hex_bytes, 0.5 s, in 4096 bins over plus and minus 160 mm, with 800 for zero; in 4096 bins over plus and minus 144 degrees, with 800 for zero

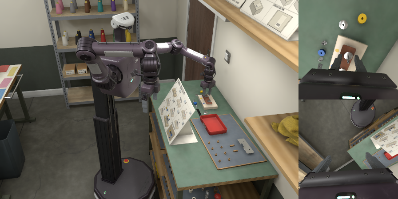R -2 741 1097, 0 100 0, 39 0 92, 110. L 451 1174 1865, 0 100 0, 93 0 37, 40. Base. Camera 1238, -1 55 84, 100 1 0

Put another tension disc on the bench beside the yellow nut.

8048007FF8008008000008017F987A800800800D85800800800
